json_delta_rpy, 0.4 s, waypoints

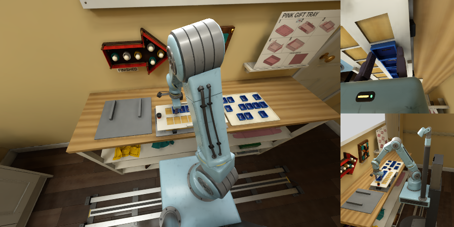R 473 84 70, 0 0 -100, 100 0 0, 49. Base. Camera 13 175 614, 59 -8 -80, -13 -99 0

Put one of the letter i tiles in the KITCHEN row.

{"arm": {"position": {"x": 0.0, "y": 0.0, "z": -3.0}, "grip": 0.63}, "base": {"forward": 0.0, "left": -0.2, "turn_left": 0.0}}
